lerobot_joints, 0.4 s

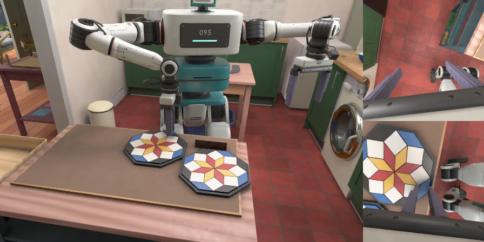R joints 100 42 -116 130 -97 70 13, 324 -154 41, 0 0 -100, -97 26 0, 28. L joints 117 81 -108 123 -82 95 -127, 350 360 166, 0 0 -100, 20 -98 0, 128. Torso joints 250. Base. Camera 1180 -199 545, -88 9 -48, 10 100 1
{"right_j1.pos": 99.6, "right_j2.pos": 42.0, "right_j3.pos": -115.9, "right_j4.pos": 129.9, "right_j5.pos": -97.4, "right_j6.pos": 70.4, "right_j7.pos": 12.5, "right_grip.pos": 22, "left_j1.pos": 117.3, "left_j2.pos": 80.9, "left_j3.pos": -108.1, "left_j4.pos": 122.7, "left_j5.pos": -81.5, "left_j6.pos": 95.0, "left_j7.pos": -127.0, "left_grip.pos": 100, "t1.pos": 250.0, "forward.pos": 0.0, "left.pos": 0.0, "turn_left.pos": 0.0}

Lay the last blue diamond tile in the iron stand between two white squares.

{"right_j1.pos": 99.0, "right_j2.pos": 41.9, "right_j3.pos": -116.2, "right_j4.pos": 129.6, "right_j5.pos": -98.2, "right_j6.pos": 70.1, "right_j7.pos": 12.7, "right_grip.pos": 18, "left_j1.pos": 117.3, "left_j2.pos": 80.9, "left_j3.pos": -108.1, "left_j4.pos": 122.7, "left_j5.pos": -81.5, "left_j6.pos": 95.0, "left_j7.pos": -127.0, "left_grip.pos": 100, "t1.pos": 250.0, "forward.pos": -0.2, "left.pos": 0.0, "turn_left.pos": 0.0}
